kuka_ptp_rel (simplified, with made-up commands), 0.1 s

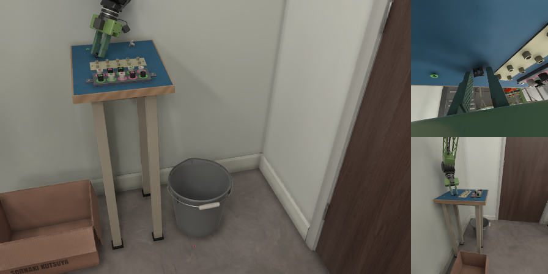R joints -5 74 68 7 68 9, 935 102 807, -50 7 -86, -15 -99 0, 29. Torso joints 816. Camera -46 -848 1401, 73 37 -58, 47 -88 4

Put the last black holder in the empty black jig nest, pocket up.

PTP_REL {A1 0.04, A2 -0.06, A3 0.15, A4 0.14, A5 -0.24, A6 -0.19}
GRIP(13.8)
